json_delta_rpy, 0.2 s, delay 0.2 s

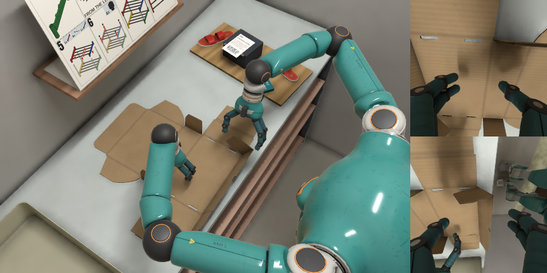R 432 -110 135, -5 31 -95, -100 -5 4, 105, tips 0 -62 145, 12 61 147, -12 61 146. L 563 68 57, 0 -16 -99, 100 4 0, 70, tips 0 45 145, 12 -44 146, -12 -42 147. Base. Camera 121 565 1195, 32 -47 -82, -83 -56 0

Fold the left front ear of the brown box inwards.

{"right": {"position": {"x": 21.4, "y": 13.7, "z": -7.4}, "rotation": {"roll": -2.0, "pitch": -0.8, "yaw": -0.4}}, "left": {"position": {"x": -27.9, "y": 16.4, "z": 13.3}, "rotation": {"roll": -2.0, "pitch": 0.2, "yaw": 0.0}, "grip": 0.50, "thumb": {"thumb_x": 0.0, "thumb_y": -1.8, "thumb_z": 0.1}, "index": {"index_x": 0.0, "index_y": -4.1, "index_z": 0.2}, "middle": {"middle_x": 0.0, "middle_y": -5.4, "middle_z": 0.9}}}
